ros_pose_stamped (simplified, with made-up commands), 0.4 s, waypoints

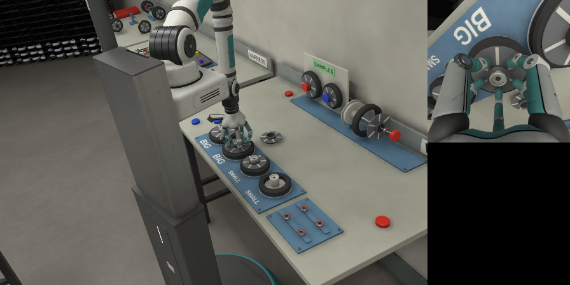R 341 137 58, 0 0 -100, 98 -19 0, 58, tips 0 -37 146, 36 -12 147, 22 30 146, -22 31 146, -37 -12 147. Base. Camera -506 -1010 957, 46 72 -53, 77 -61 -17
pose: {position: {x: 0.3409, y: 0.1367, z: 0.0583}, orientation: {x: 0.770, y: 0.638, z: 0.000, w: 0.001}}
gripper: {position: 0.0584}
thumb: {thumb_x: 0.0000, thumb_y: -0.0373, thumb_z: 0.1465}
index: {index_x: 0.0361, index_y: -0.0117, index_z: 0.1466}
middle: {middle_x: 0.0216, middle_y: 0.0297, middle_z: 0.1461}
ring: {ring_x: -0.0221, ring_y: 0.0305, ring_z: 0.1463}
little: {little_x: -0.0367, little_y: -0.0117, little_z: 0.1466}
base: {forward: 0.0000, left: 0.0000, turn_left: 0.000}

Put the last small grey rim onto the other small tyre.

pose: {position: {x: 0.3578, y: 0.1329, z: 0.0858}, orientation: {x: 0.770, y: 0.638, z: 0.000, w: 0.001}}
gripper: {position: 0.0591}
thumb: {thumb_x: 0.0000, thumb_y: -0.0383, thumb_z: 0.1464}
index: {index_x: 0.0357, index_y: -0.0120, index_z: 0.1466}
middle: {middle_x: 0.0223, middle_y: 0.0304, middle_z: 0.1461}
ring: {ring_x: -0.0221, ring_y: 0.0304, ring_z: 0.1463}
little: {little_x: -0.0357, little_y: -0.0120, little_z: 0.1466}
